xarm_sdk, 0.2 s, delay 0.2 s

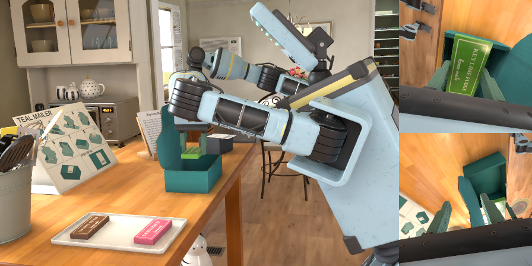R 630 -152 1147, -1 40 -92, -100 -2 1, 56. L 505 67 1040, 0 1 -100, 98 19 0, 55. Base. Camera -121 1285 1365, 44 -88 -19, -90 -43 -5
right.set_servo_cartesian([629.6, -152.0, 1147.3, 179.7, 23.8, -88.8])
right.set_gripper_position(430)
left.set_servo_cartesian([505.2, 66.7, 1040.0, 179.9, -0.4, 101.1])
left.set_gripper_position(427)
base.move(0.0, 0.0, 0.0)

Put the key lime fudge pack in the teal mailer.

right.set_servo_cartesian([629.5, -151.8, 1147.1, 179.7, 23.8, -88.8])
left.set_servo_cartesian([526.2, 6.8, 1026.1, 179.7, -0.1, 101.1])
left.set_gripper_position(325)
